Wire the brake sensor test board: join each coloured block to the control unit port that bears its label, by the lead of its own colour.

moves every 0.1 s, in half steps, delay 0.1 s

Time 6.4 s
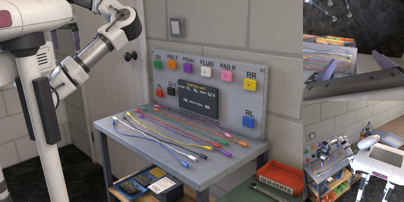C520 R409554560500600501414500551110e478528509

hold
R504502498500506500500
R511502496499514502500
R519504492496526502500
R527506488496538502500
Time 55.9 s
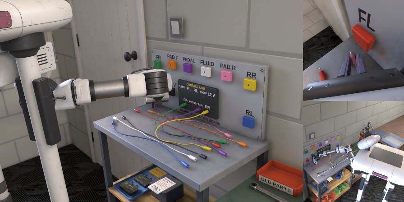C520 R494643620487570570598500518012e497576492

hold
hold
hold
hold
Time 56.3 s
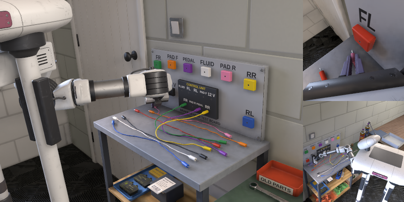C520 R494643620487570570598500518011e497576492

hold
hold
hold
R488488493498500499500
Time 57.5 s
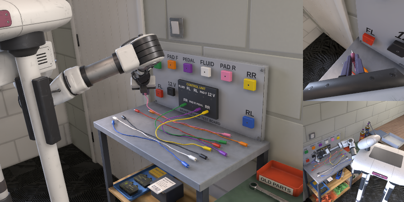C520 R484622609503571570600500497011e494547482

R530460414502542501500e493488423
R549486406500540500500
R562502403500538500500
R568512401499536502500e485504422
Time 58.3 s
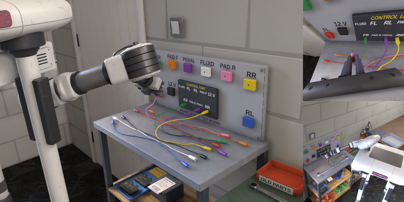C520 R503614570541571558581500442011e489548449

R569550465499530502500e510538497
R558556495498524499500e521548522
R548556513498518499500e524548534
R536548519500514500500e520536539
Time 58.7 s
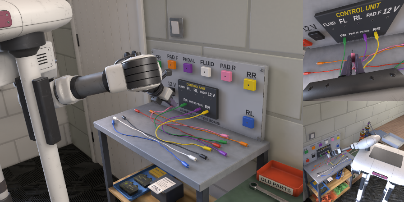C520 R517623561552571547567500426011e491555446

R528538517500510500500e515530530
R514520511500506500500
R506508505
hold
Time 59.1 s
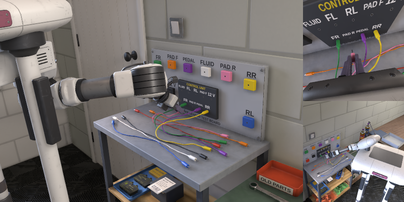C520 R523631565556571543561500421011e494562452

hold
R509498507
R522496517
R530496524
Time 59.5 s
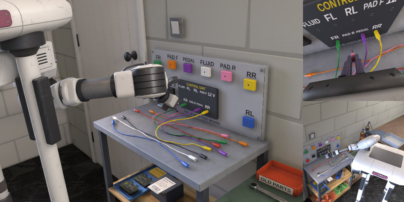C520 R524631565556571543561500421011e494562453

R533496523500498500500
R529498521
R522498517
R514500511
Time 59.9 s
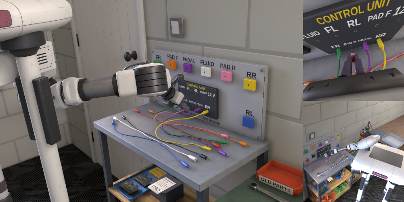C520 R530630570556571543562500421011e495562457

R511500509e501496511
R511500509
R511500509
hold
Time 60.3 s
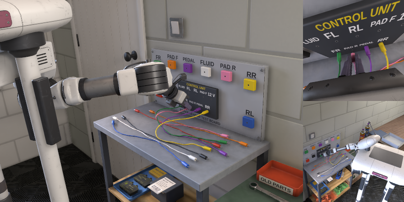C520 R533630572556571543561500421011e496562459

hold
hold
hold
R508500506501500498500
R516500512
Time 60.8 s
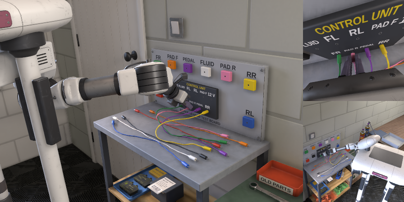C520 R534630573556571543561500421011e496562460

R520500516501500498500
R520500516
R520500516504500495500
hold
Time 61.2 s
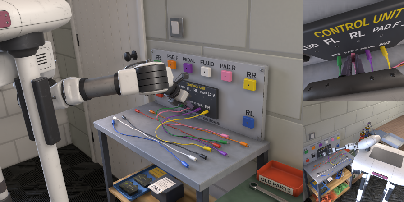C520 R535630574555571543561500421011e496563462

hold
R514500511502500497500
R508500506
R502500501501500498500
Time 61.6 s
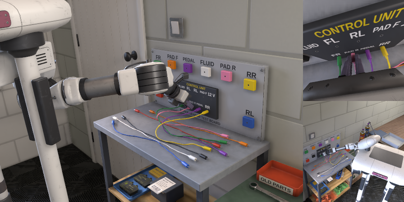C520 R535630574556571543561500421011e496563461

R497500498
R497500498500500500500
hold
hold
R500500500500500500500
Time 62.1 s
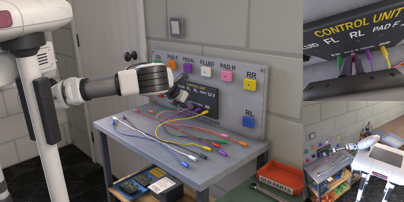C520 R535630574556570544561500421011e496563461

hold
hold
hold
R498500499500500500513
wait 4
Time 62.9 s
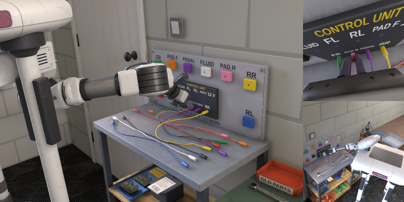C520 R535630574556570544561500421022e496563461

hold
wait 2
R491484493
R480466487500498500500
R465450483500492500500
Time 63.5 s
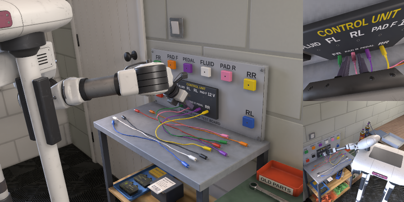C520 R533628573556570544562500421024e496563460

R456444485500484500500
R453458495499472502500
R455476508500464500500e486470473
R459490513500460500500
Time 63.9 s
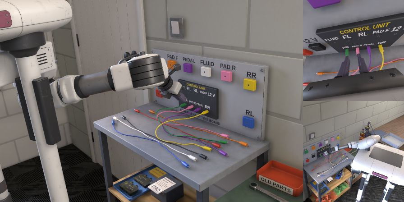C520 R524618571549571551572500431024e493555453

R459494513500460500500
R460494514500460500500
R460496514502460501500
R460498514502460501500
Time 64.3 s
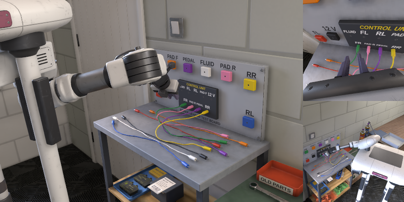C520 R516617574532571563589499455024e490551449

R460498514500460500500e501512493
R460498514500460500500e505526491
R462502516500458500500e508536496
R464504517500458500500
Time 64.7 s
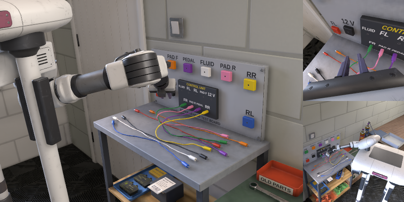C520 R507617576513571570598500482024e490552448

R465508518500458500500
R468512521500458500500
R473514522500460500500
R475520521500460500500
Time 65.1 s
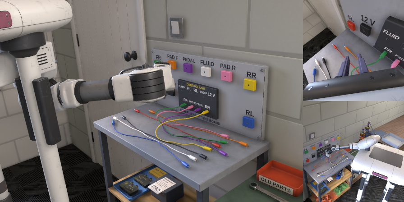C520 R501618580495571570600500508024e493563449

R479524524500460500500
R483530528500460500500
R486534530500460500500
R492538532501460498500
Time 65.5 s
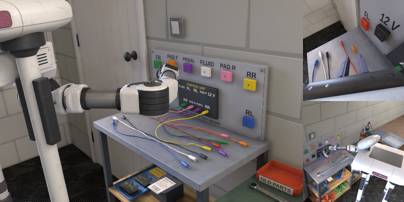C520 R497623585475571566593500536024e496577456

R495540532501464498500
R497536526500472500500
R499526517500480500500
R501512508500490500500
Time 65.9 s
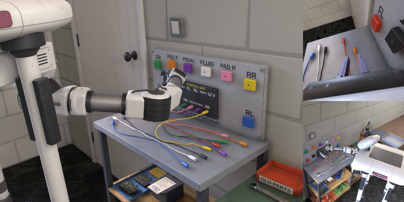C520 R495632592458571557580500560024e497587469

hold
hold
hold
R493508512
R486518524
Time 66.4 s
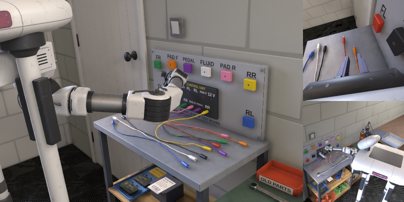C520 R495632592456571555579500562024e497588471

R477526535
R477530538
R481534531
R487534520
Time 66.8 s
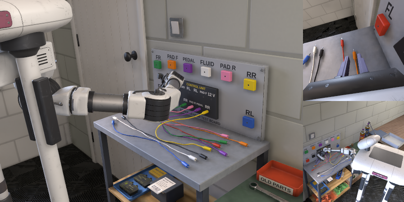C520 R492637599456571555579500562024e497590477

R493528509
R498522503
R502514501
hold
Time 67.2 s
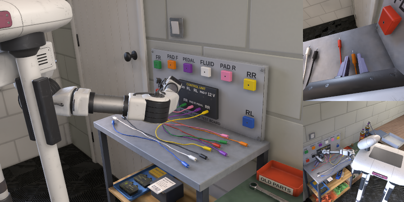C520 R490643601456571555579500562024e496593480

hold
R501502498500500500476
hold
hold
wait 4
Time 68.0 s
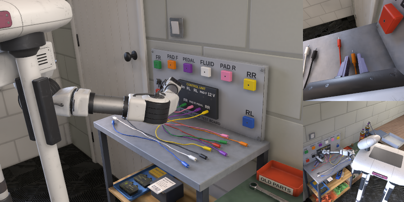C520 R490644601456570556579500562024e496594480

hold
hold
hold
hold
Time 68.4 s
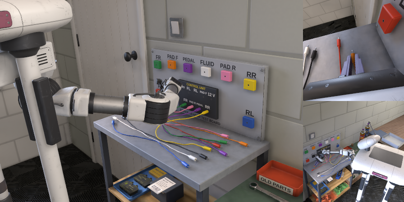C520 R490644601456571556579500562011e496594480

hold
R492486494
R487468487500504500500
R487444484500514500500
R488432483500524500500
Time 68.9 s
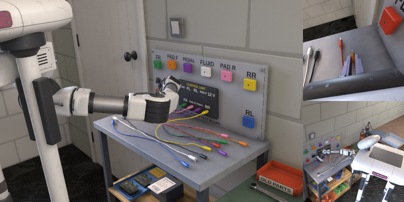C520 R489641600457571556579500561011e497592477

R490426484500532500500
R492426484500538500500
R497428482500540500500
R502434478500538500500
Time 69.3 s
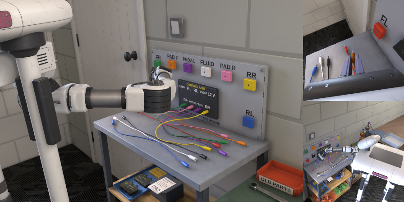C520 R487626597471571564591500542011e498578468

R510442472499538502500
R516452464499540502500
R525462456500540500500
R534472448500538500500
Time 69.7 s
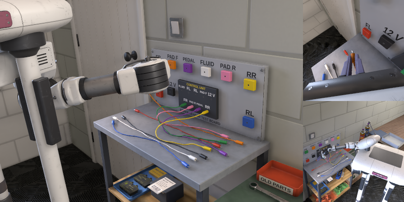C520 R488614591489571570599500515011e495558459

R544484438500538500500e474460443
R550492430500540500500e476484437
R557498425502540501500e474492433
R559502422499540502500e478518431
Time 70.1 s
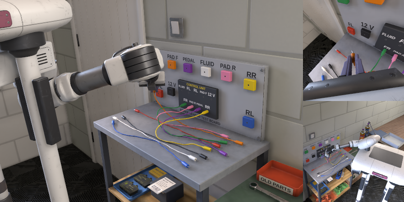C520 R495610580507571570600499491011e489548448

R562504419499540502500e478528434
R562504419500540500500
R561504420500538500500
R560506425498538499500
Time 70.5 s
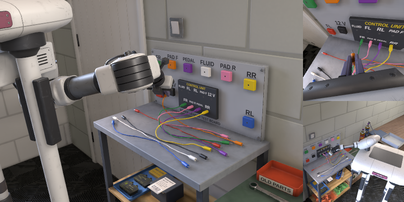C520 R510610562528571565591500460011e484551434

R564508439498540499500
R566512458500540500500
R567518487500538500500
R563520507498534499500
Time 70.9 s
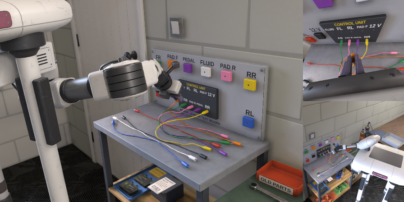C520 R523612549545571554577500436011e481554428

R549516519498524499500e529510546
R532512518500516500500e521506537
R515506510500508500500
hold
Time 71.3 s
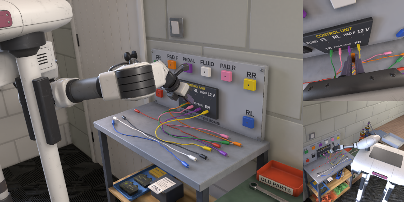C520 R533615551554571545564500423011e487557436

hold
hold
R500500500
hold
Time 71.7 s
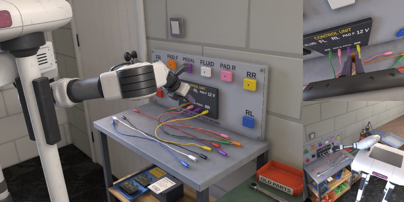C520 R534615552555571544562500422011e487557437

R502500501
R513500510
R527498521
R534498527
R534498527
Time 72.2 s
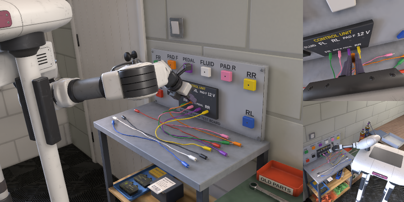C520 R537615554555571544562500422011e488557439

R527498521
R519498515
R515500510
R514500508
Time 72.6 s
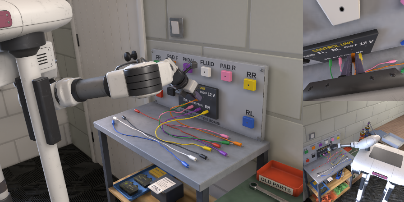C520 R542615559555571544563500422011e491558445

R509500507
hold
hold
hold
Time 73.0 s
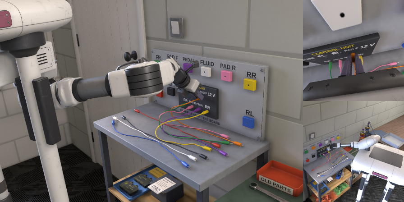C520 R544615560555571544562500422011e491558446

R508502506
R516500512501500498500
R519500515
R519500515502500497500
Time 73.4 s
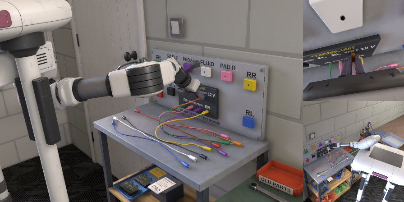C520 R545615561555571544562500422011e492559447

R519500515
hold
hold
R513502510502500497500
R508502506
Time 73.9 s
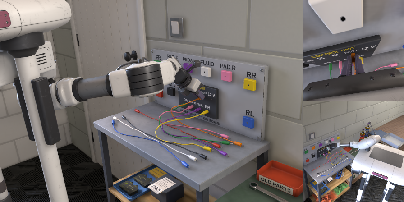C520 R545615561555571544562500422011e492559448

R502502501501500498500e498494499
R498502499
R497502498
hold
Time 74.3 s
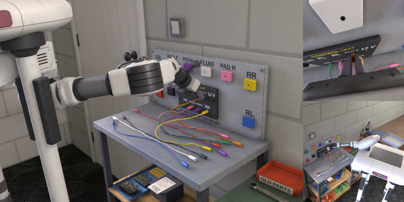C520 R545615561556570544562500422011e492558447

hold
R500500500500500500500
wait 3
R498500499500500500513
hold
hold
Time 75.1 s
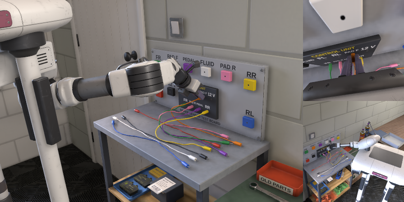C520 R545615561556570545562500422011e492558447

hold
hold
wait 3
R491484493499500502500
R481466482499502502500
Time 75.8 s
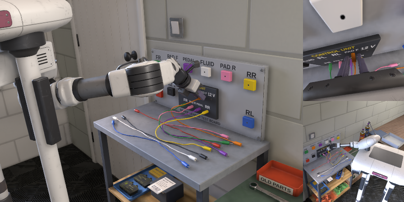C520 R545615561556570545562500422024e491558447

R475450470499510502500
R474446462500518500500
R484460456500528500500
R495478455500536500500
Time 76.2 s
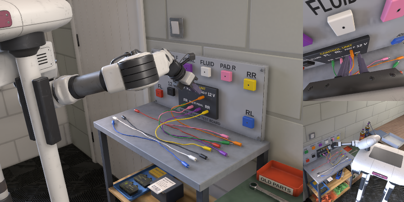C520 R541606555558571540557500418024e488552443

R501492457500540500500
R502496458500542500500e499478514
R502498458499542502500
R502498458499540502500e506502515
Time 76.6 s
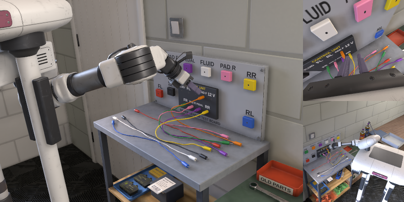C520 R540602545568570521529500404024e487548443

R501498460498540499500e513524510
R501500460498540499500
R500504459500540500500
R502508458500542500500
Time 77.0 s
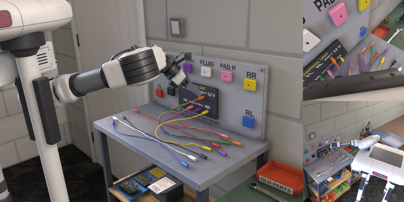C520 R540602536571571500500500400024e489549445

R501516460499542502500
R501522463499540502500
R503526464500540500500e508502525
R503532464498540499500e509500527
